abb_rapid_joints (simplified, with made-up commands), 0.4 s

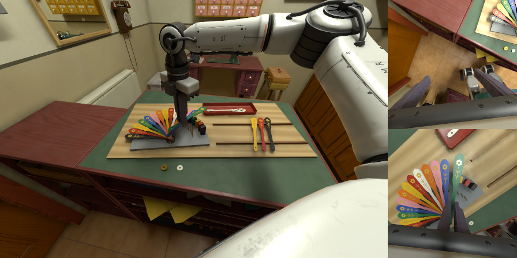R joints 112 28 -108 83 -70 85 -60, 519 -150 104, 0 0 -100, -93 -36 0, 8. L joints -16 133 41 98 -46 99 -147, 382 308 291, 0 0 -100, 0 -100 0, 128. Torso joints 317. Base. Head -24 44. Camera 145 -33 430, 66 -29 -69, -41 -91 0
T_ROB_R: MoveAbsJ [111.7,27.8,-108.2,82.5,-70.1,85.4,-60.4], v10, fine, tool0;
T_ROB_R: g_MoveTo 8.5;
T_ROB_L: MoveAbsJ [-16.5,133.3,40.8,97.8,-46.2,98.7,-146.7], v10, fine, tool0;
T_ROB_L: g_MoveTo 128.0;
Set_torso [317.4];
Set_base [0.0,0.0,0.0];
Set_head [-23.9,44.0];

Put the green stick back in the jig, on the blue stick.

T_ROB_R: MoveAbsJ [111.1,26.3,-108.1,81.0,-70.2,85.2,-60.4], v20, fine, tool0;
T_ROB_R: g_MoveTo 0.5;
Set_base [0.0,0.1,0.0];
Set_head [-23.8,43.9];
